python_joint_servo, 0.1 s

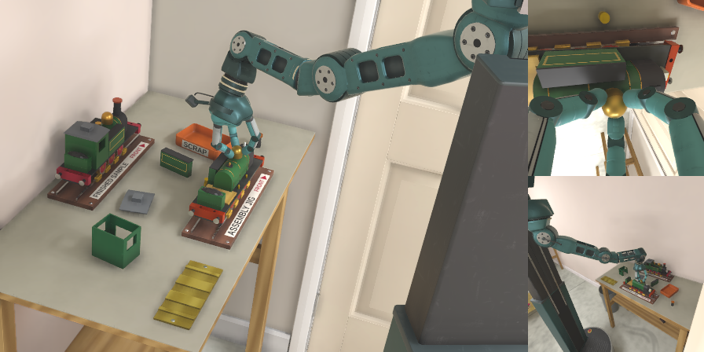R joints -34 51 36 24 -88 89, 531 309 131, 15 -23 -96, 55 -79 28, 21, tips 0 -19 152, 15 8 152, -17 10 152. Torso joints 833. Base. Camera -989 557 1013, 83 -18 -52, -13 -98 12
arm.servo_j([-0.595, 0.894, 0.626, 0.415, -1.533, 1.545])
arm.gripper.move(0.021)
arm.move_thumb(0.000, -0.019, 0.152)
arm.move_index(0.015, 0.008, 0.152)
arm.move_middle(-0.017, 0.010, 0.152)
torso.move(0.833)
base.move(0.000, 0.000, 0.000)

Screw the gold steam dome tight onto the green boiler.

arm.servo_j([-0.597, 0.868, 0.679, 0.373, -1.352, 2.024])
arm.gripper.move(0.006)
arm.move_thumb(0.000, -0.008, 0.148)
arm.move_index(0.001, 0.002, 0.145)
arm.move_middle(-0.003, 0.004, 0.145)
